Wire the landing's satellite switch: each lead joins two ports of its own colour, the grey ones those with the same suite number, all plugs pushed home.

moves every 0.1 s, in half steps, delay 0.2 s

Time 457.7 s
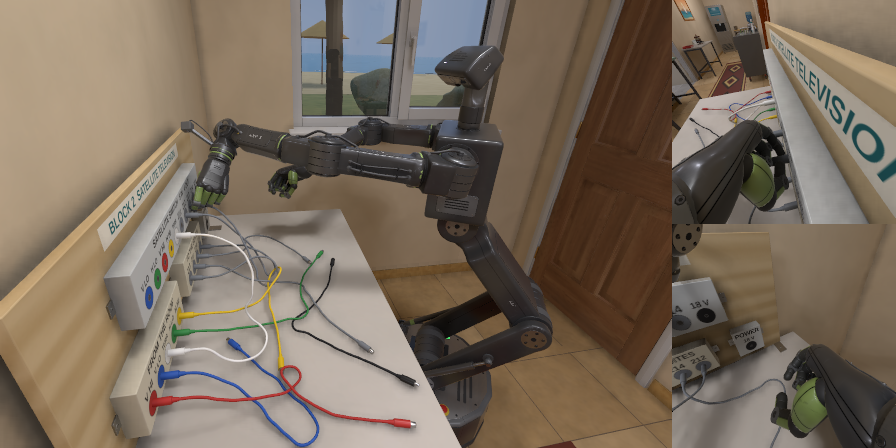C526 R454601501460577450422500563009t517529606i517564608m506543574r490540566l478539560e534564575 L410590451452587486472500596000t513458604i518437609m507455563r489457556l478458551e495553450

R530474546 L504496499500500500500t508483487i506528480m500501502r500501502l500501501
R541464564498496502500 Lt506498498i503513493m500502507r500501503l501501503
R546460569498494502500 L504494501t504510503i500499498m500500508r501502508l501502507
R552456574498494502500 L511476504502506502500t504512504i499496498m500500506r501501505l501502506e505482474
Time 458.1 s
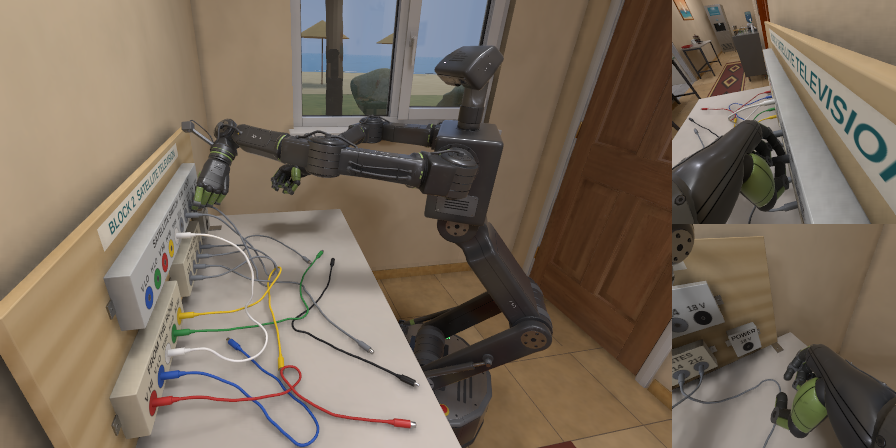C526 R459598508460576449421501562009t517529606i517564608m506543574r490540566l478539560e538561586 L410590451452587486472500596000t514459604i518438609m507455564r489457557l478459552e495553449

R553456577500494500500 L525460509502514502500t503512504m500500505r500501503e508470447
R550458570500494500500 L543458510499518504500t501506500r500500502l501501502e516472424
R546462561498494502500 L555464508499520508500t500501498
R544462561498494502500 L563474511498526510500r500500502l500500502
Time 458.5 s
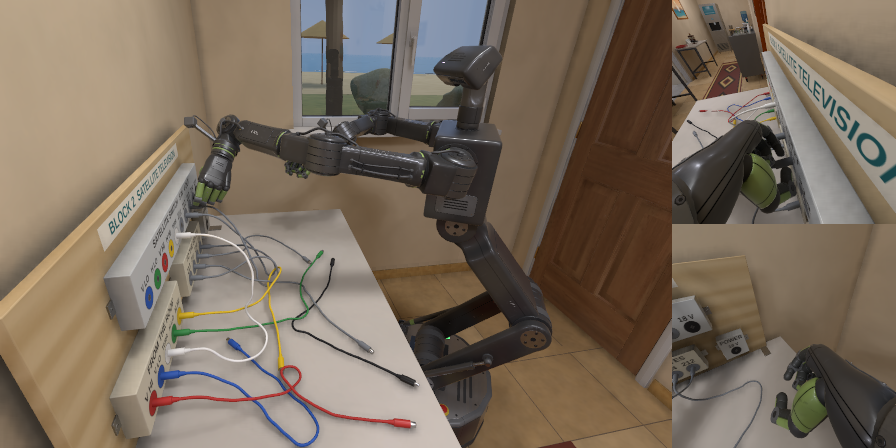C526 R469589525462575447419500559009t517529606i517564608m506543574r490540566l478539560e549557603 L413585452450586490479499598011t518472608i518435607m507456573r490459563l478461558e496548438

R544460569498494500500 L572488519498532510500i500501500r500500502
R548458574498494500500 L576508528499536508500
R551456578498494500500 L570534539501538504500r500501501
R553456579498494500500 L561558544500538498500t500496500i501504500e516518458
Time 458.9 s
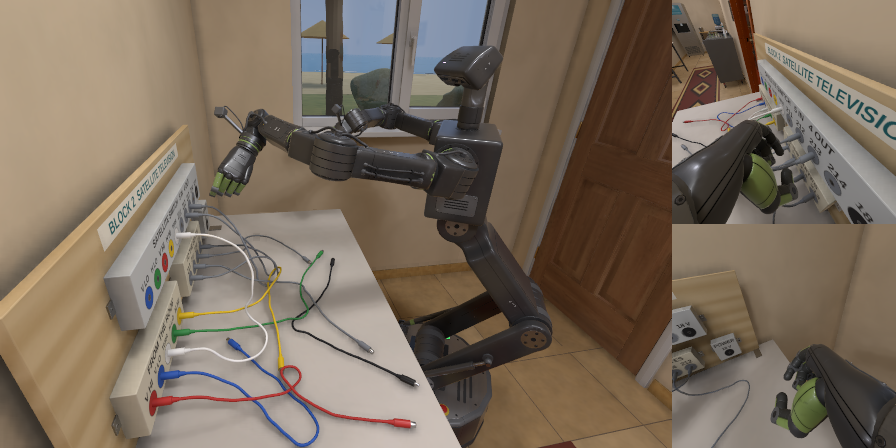C526 R479580539463574444416500555009t517529606i517564608m506543574r490540566l478539560e563554616 L427581456443582500500500600010t518471606i518435607m507456574r490459565l478461560e502547419

R553454579498494502500 L557568545499538496500
R551456578498494502500 L555570544499538496500i501504500
R551456578498494500500 L555572543499538496500t500497500i500503500
R551454576498494500500 L553570542499536496500
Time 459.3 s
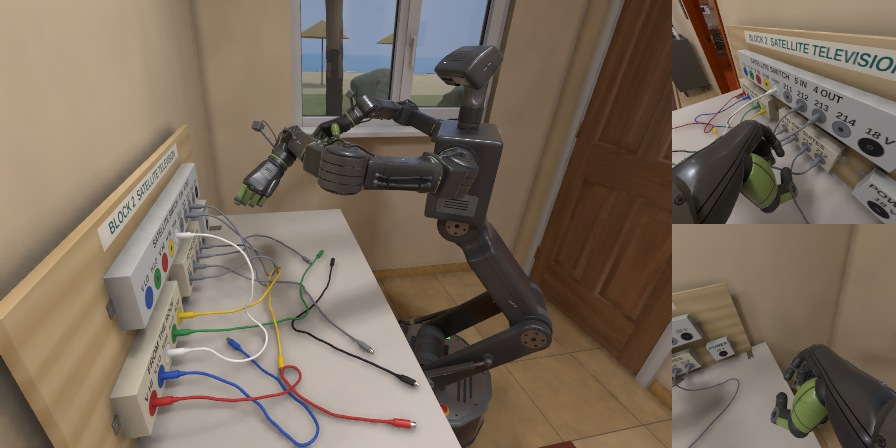C526 R491571556465573441414500551009t517529606i517564608m506543574r490540566l478539560e583553627 L441594466446582516529500596005t518468606i518439607m507456574r490460566l478461560e505553412

R551454576498494502500 L553570542499536496500e501524494
R551456576498494502500 L553568542499536496500t500498499i500504499r500500499l501500499e501520496
R551456576498494502500 L552568540499536496500t500501500i500501500r499500500l501500500e500520498
R550458572500494500500 L548568537497536495500t500498499i501504499r500500499l500500499
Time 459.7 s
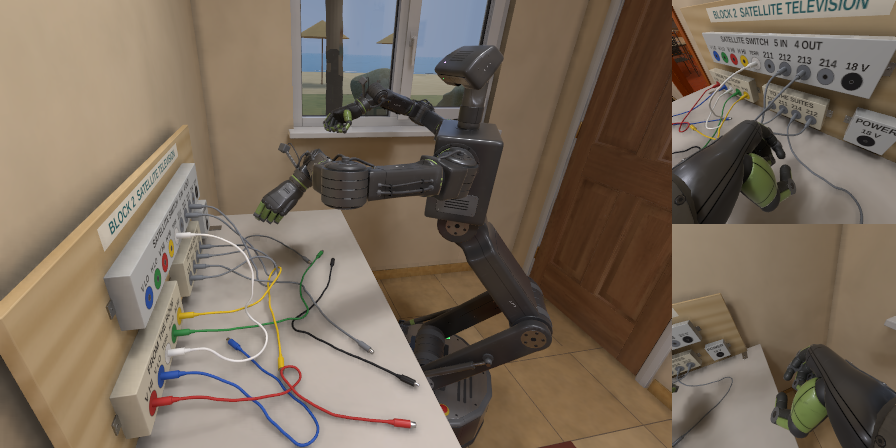C526 R502561573467572439412500547009t517529606i517564608m506543574r490540566l478539560e602554632 L453610476455584529555500584002t518466606i518441607m507456574r490460566l478461560e505558410

R547458567500494500500 L543566532496534497500t500500501i500499501r500500501
R540464560498494500500 L535562529498530498500
R533470551 L529552521498524498500l501500500
R526478537500498500500 L522536514500518498500
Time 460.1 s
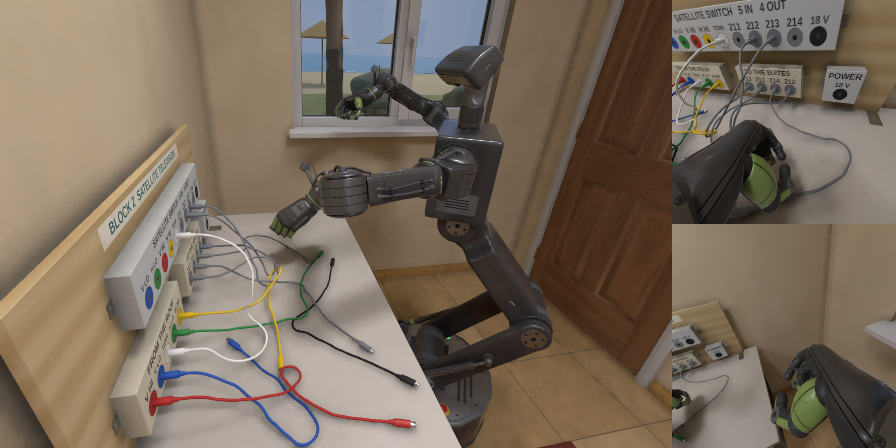C526 R512552589469571437410500544009t517529606i517564608m506543574r490540566l478539560e614556632 L463626484466586538575500567000t518465606i519443607m507456574r490460566l478461559e505564410

R515486519 L511516506
R506494503 L502502500500502500500
L500498498
hold
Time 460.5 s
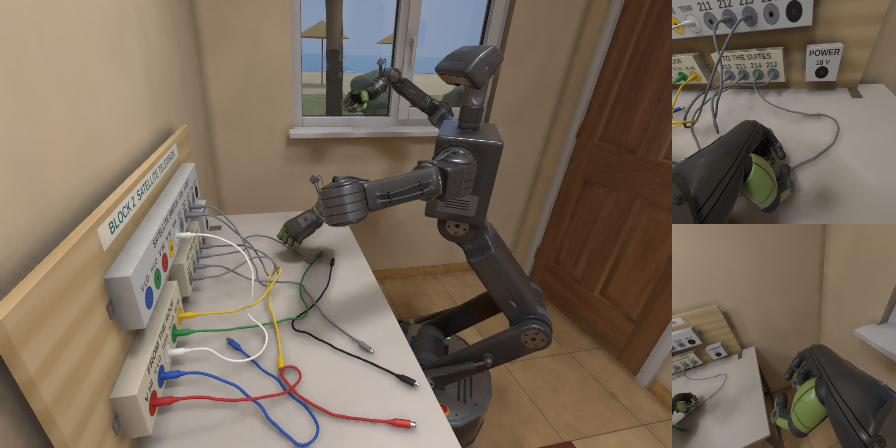C526 R517548596470571436409500542009t517529606i517564608m506543574r490540566l478539560e616556632 L467632487471586541581500558001t518465606i519442608m507456574r490460566l479461559e505567410

hold
hold
R501498494 L499498496
R501500494
hold
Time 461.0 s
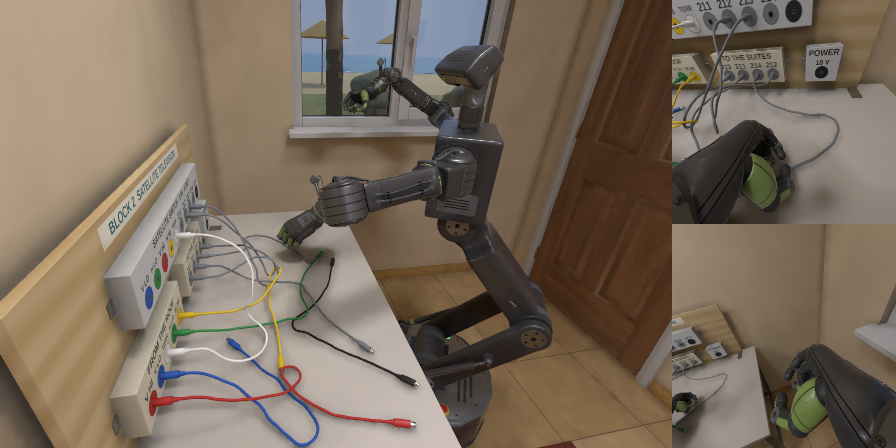C526 R517549596470571436409500542009t517529606i517564608m506543574r490540566l478539560e616556632 L467632487471586541581500558001t518465606i519442608m507456574r490460566l479461559e505567410

hold
L507514497t500498500i500502500e497500504
L509530494t499495500i500505500
L509534494
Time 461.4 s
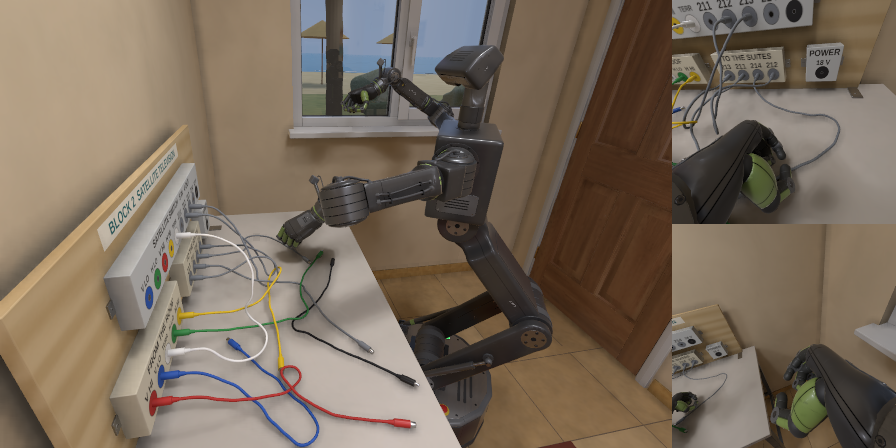C526 R517549595470571436409500542009t517529606i517564608m506543574r490540566l478539560e616556632 L467633487471586541581500558001t518465606i519442608m507456574r490460566l479461559e505567410

L507528495t500496500i501505500
L505524497t500497500
L500520502t500497500e499518504
L489512518t500499498i500503498r500500499e495526517
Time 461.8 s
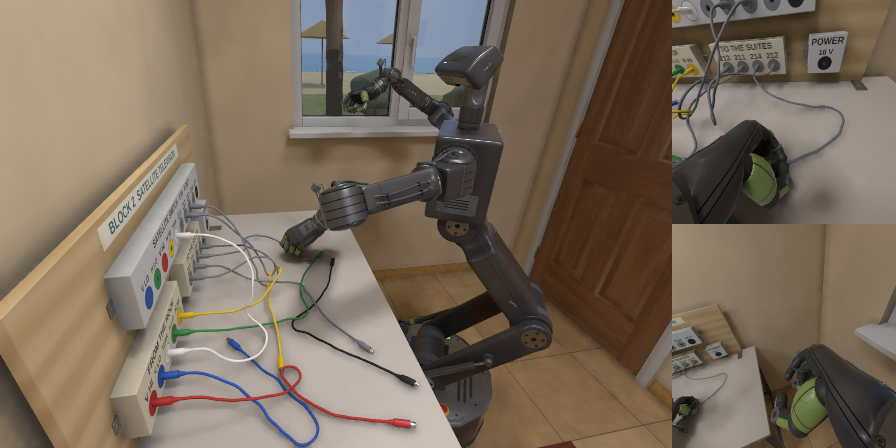C526 R517549595470571436409500542009t517529606i517564608m506543574r490540566l478539560e616556632 L468640486471586541581500558000t517460607i519447608m507456574r490460566l479461559e505570411

L477504537t501496497i501505498m500500498r500500497l500500498e486520534
L469502547t501494496i501506497m500500497e477506547
Re504494499 L467502549m500500497r500500497l501500497
L467500549m500500497r500500497
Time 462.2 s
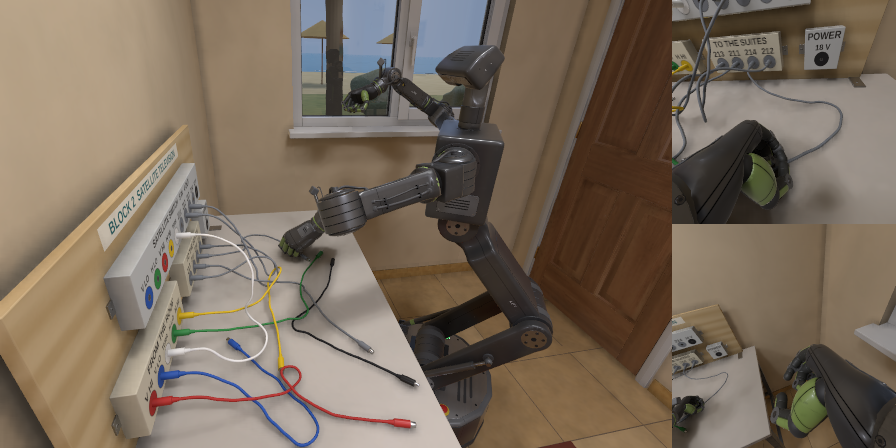C526 R517549595470571436409500542009t517529606i517564608m506543574r490540566l478539560e616556632 L465642491471586541581500558000t518460606i520449607m507456573r490460565l479461558e502573417

R500496498 L469494545m500500497
L482466529t500498498i500500499m500500499r500500499
L494436509t500506500i499492500m500500503r500500502l500500502
L502428498t500511501i498487501m499500505
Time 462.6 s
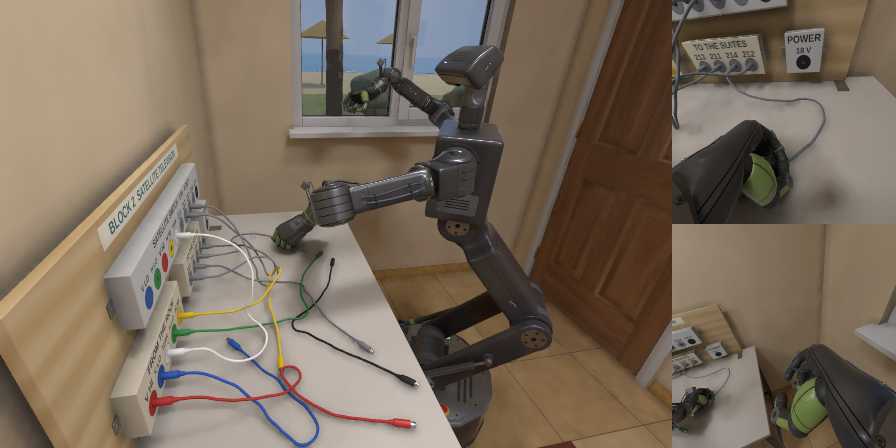C526 R517549596470571436409501542009t517529606i517564608m506543574r490540566l478539560e617555632 L458641501471587541581499558000t517459606i520449607m507456569r490460562l479461556e499573425

L503440496i498488501r500500502e500466490
L501466496t500507501r500500502l500500502e500478498
Re502496500 L500488498m500500501
hold
